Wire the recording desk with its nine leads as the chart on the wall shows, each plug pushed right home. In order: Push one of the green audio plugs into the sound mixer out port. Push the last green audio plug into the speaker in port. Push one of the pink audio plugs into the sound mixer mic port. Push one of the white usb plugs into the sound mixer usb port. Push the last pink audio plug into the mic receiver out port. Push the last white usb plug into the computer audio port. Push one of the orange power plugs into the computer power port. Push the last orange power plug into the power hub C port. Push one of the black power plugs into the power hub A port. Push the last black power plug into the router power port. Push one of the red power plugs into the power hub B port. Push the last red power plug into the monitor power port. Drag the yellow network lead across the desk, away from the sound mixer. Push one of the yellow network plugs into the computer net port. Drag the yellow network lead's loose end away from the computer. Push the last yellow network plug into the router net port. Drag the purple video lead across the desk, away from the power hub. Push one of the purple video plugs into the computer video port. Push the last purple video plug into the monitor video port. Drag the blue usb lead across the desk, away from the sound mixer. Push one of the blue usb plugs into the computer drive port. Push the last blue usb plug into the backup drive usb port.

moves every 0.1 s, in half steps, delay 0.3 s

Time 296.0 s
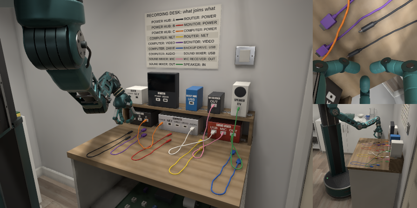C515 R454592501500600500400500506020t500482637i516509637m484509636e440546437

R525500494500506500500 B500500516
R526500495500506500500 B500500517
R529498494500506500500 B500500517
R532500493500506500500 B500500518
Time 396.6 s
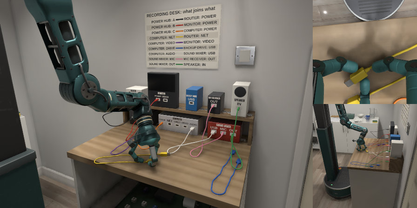C515 R489607428500600500455500590029t500477636i520512636m480512636e444525394

Rt500504500i496498501m504497500
Rt500503500i496498501m504497500
Rt500503500m504497500
Rt500499500i499499500m501499499
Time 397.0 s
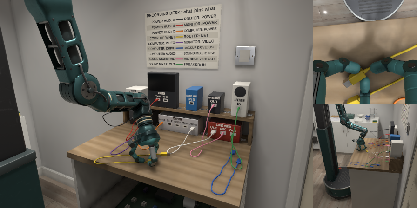C515 R488607428500600500455500590020t500483636i516509636m484509637e444525394

Rt500503498i495497497m505497496
Rt500506496i492495495m509495494
Rt500507496i491495494m510494494
R500502500499500497500
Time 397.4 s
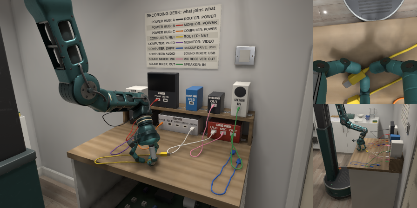C515 R488606428500600500455500589018t500483637i515509636m485508637e444525394

R500502500499500483500i497498498m510494493
R498504499499500467500t500508495
R497504501497500459500
R498504499497500461500
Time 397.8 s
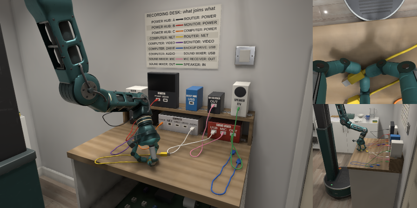C515 R489607428502600500455501589013t500483637i509505633m486508637e444525394

R500502500498500476500
R503498499
R504490500
R503476499
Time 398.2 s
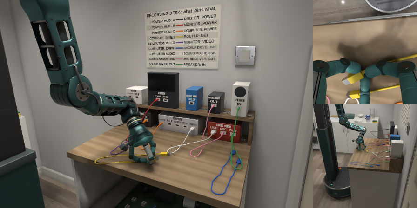C515 R489606428528596498457514589012t500483637i508505632m486508637e439526391

R500460500
R498454499
R498470499
hold
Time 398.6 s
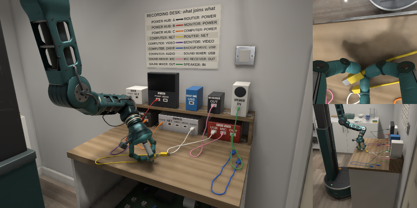C515 R489603428529596498458515589012t500483637i509505632m486508637e438526390

R502500501
hold
hold
hold
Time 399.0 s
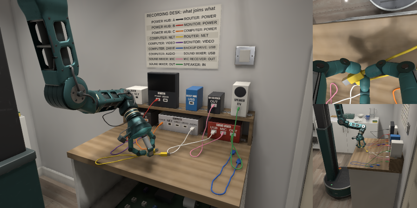C515 R489598427529596498458515589012t500483637i509505632m486508637e437526388

hold
hold
hold
hold
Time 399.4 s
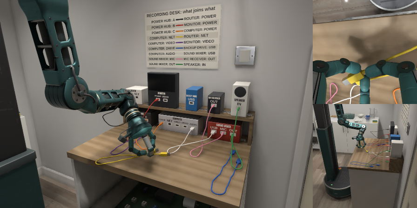C515 R489598427529596498458515589012t500483637i509505632m486508637e437526388

hold
hold
hold
hold
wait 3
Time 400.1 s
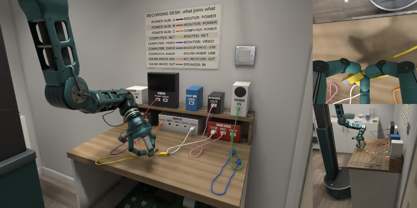C515 R489598428529596498458515589012t500483637i509505632m486508637e437526388

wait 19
R503468507500486500500
R505436515501472498500
R504420516501466498500
R504420516500466500500
R506422517500466500500
R509428524501466498500
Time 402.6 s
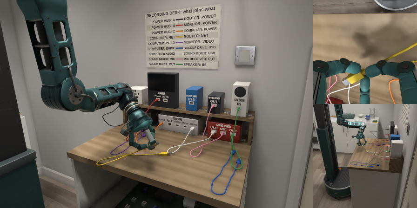C515 R490590430529596502447515584012t500483637i509505632m486508637e436526385

R508440533501466498500
R510452546500466500500
R512466558500468500500
R515478569501468498500
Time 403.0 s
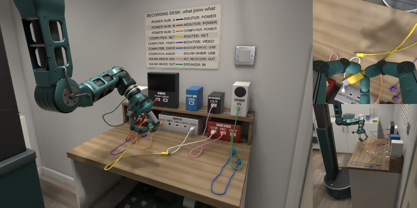C515 R491573435528595510427515566012t500483637i509505632m486508637e434527382

R515488576501466498500
R516494579501466498500
R516500579503466499500
R517510577502466501500
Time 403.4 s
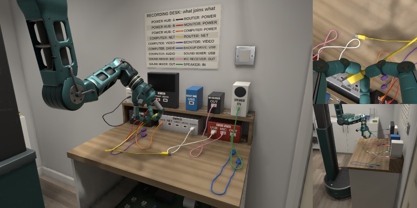C515 R494568449525595516413515547012t500483637i509505632m486508637e437526388

R524528582500468500500
R529544587501470498500
R531556588503470499500
R530560583503472499500
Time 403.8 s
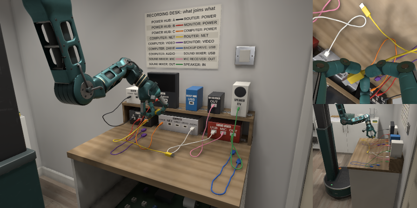C515 R497569463521595521405515528012t500483637i509505632m486508637e440525395

R528556575503474499500
R525546564503478499500
R525530557501486498500
R524516549501494498500
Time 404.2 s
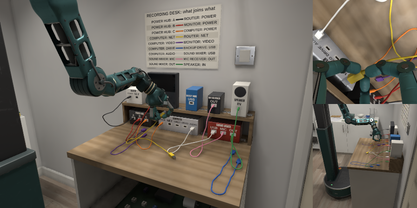C515 R503580481517595525401515508012t500483637i509505632m486508637e446522407

R521506543
R519502535
R516500528
R513498524
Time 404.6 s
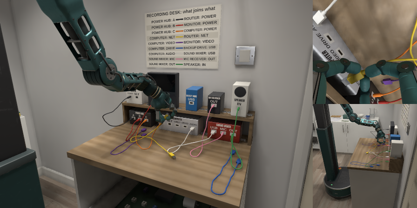C515 R508586492515595527401516499012t500483637i509505632m486508637e453516419

hold
hold
R500502500
R500500500
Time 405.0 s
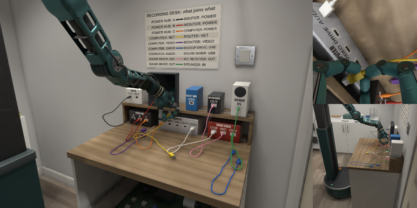C515 R511586498515595527401516499012t500483637i509505632m486508637e457510427

hold
hold
R500492500
R498486499
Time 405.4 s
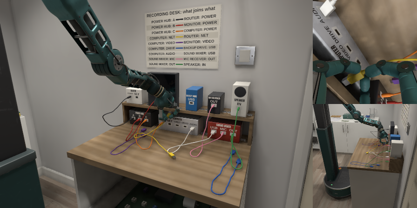C515 R511586498515595527401516499012t500483637i509505632m486508637e457509427

R498482499
R498480499
R500480500
R500482500
